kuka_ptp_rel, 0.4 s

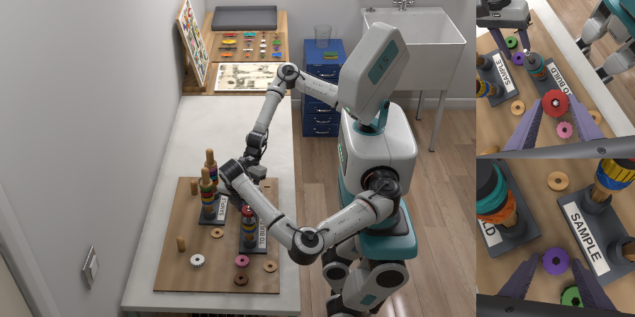R joints 107 29 -124 103 -87 40 16, 497 -57 29, 21 31 -93, 82 -57 0, 63. L joints 88 42 -69 90 -72 100 -61, 462 156 192, -15 -34 -93, -92 38 1, 48. Torso joints 363. Base. Camera 386 1319 1335, 7 -78 -62, -100 -6 -4

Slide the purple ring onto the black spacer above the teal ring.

R: PTP_REL {A1 -0.37, A2 -0.07, A3 -0.18, A4 -0.20, A5 -0.37, A6 -0.33, A7 0.01}
R: GRIP(14.8)
L: PTP_REL {A1 -3.26, A2 0.94, A3 -1.31, A4 1.52, A5 -2.13, A6 -3.29, A7 -1.23}
L: GRIP(38.1)
SET_torso({t1 1.5})
